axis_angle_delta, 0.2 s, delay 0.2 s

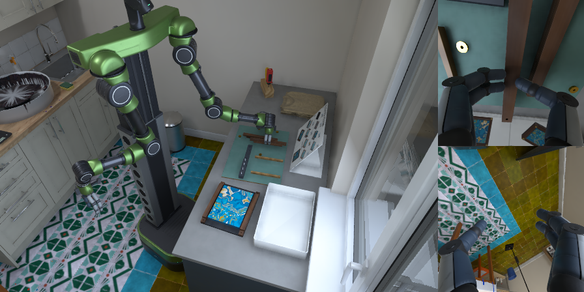R 44 -495 197, 32 -13 -94, 95 0 32, 84, tips 0 -51 146, 12 50 147, -12 50 147. L 410 569 54, 0 0 -100, -38 92 0, 14, tips 0 15 129, 12 -16 130, -12 -16 130. Base. Camera 1147 -840 1443, -47 57 -67, 79 61 -3

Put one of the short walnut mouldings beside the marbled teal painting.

right position: 0.0 0.0 0.0; rotation: 0.98 0.19 0.04 0.1; gripper: 8.4; thumb: 0.0 0.0 0.0; index: 0.0 0.0 0.0; middle: 0.0 0.0 0.0
left position: 0.0 0.0 1.0; rotation: -0.78 0.61 -0.15 0.1; gripper: 0.0; thumb: 0.0 -0.5 -0.3; index: 0.0 0.5 -0.2; middle: 0.0 0.5 -0.2
base: 0.0 0.0 0.0
